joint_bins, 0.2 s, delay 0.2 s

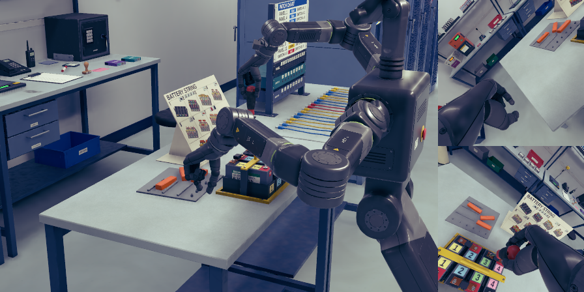R joints 125 48 -111 100 92 -74 55, 491 -225 309, -17 4 -98, 98 -6 -18, 26, tips 15 29 125, 22 70 129, 2 69 130, -11 42 63, -21 38 58. L joints 134 96 -127 128 75 -65 26, 366 371 201, 0 0 -100, -99 17 0, 6, tips 16 -32 124, 16 -62 126, 6 -43 74, -10 -40 66, -22 -39 59. Torso joints 374. Base. Camera -306 1658 792, 42 -85 -31, -90 -44 0

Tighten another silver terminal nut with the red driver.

131 107 118 115 140 100 204 30 128 128 128 128 128 128 128 128 128 128 128 128 128 128 128 128 128 128 128 128 128 128 16 128 128 128 128 128 128 128 128 128 128 128 128 128 128 128 128 128 128 128
